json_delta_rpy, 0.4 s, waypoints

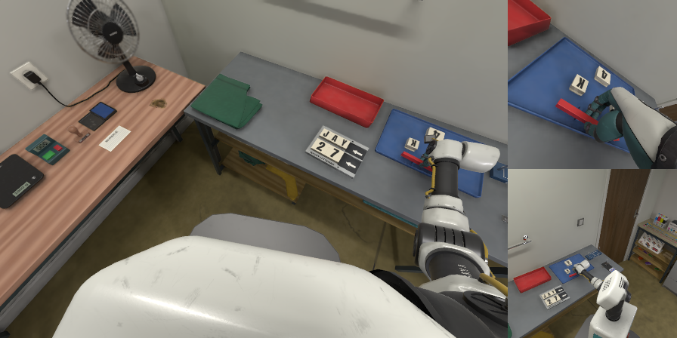R 523 -572 35, 0 0 -100, 87 -50 0, 9, tips 15 36 124, 24 59 125, 7 60 125, -9 40 63, -21 39 57. Base. Head 10 62. Camera 68 6 683, 44 9 -90, 17 -98 -1

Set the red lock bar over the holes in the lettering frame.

{"arm": {"position": {"x": 0.0, "y": 0.0, "z": 3.1}, "rotation": {"roll": -0.2, "pitch": -0.2, "yaw": 0.8}, "grip": 0.00, "thumb": {"thumb_x": 1.7, "thumb_y": 15.6, "thumb_z": -5.8}, "index": {"index_x": -1.9, "index_y": -9.0, "index_z": -3.3}, "middle": {"middle_x": -0.9, "middle_y": -8.1, "middle_z": -3.6}, "ring": {"ring_x": -0.4, "ring_y": 0.5, "ring_z": -4.1}, "little": {"little_x": -0.1, "little_y": 0.8, "little_z": -3.5}}, "base": {"forward": 0.3, "left": 0.6, "turn_left": 0.0}}
